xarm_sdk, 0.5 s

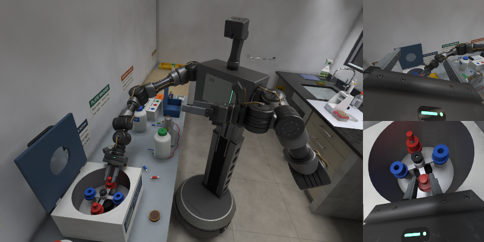R 754 -140 166, 61 37 -70, 51 -86 0, 30. L 547 158 643, 41 -91 -7, -87 -37 -32, 110. Base. Camera 962 503 940, -61 -57 -56, -71 70 7
right.set_servo_cartesian([754.2, -140.4, 165.5, -179.7, -45.8, 30.8])
right.set_gripper_position(231)
left.set_servo_cartesian([547.0, 158.1, 643.3, -102.1, -70.7, -144.1])
left.set_gripper_position(850)
base.move(0.0, 0.0, 0.0)

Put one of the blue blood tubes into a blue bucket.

right.set_servo_cartesian([715.6, -194.2, 233.0, -179.1, -45.0, 22.7])
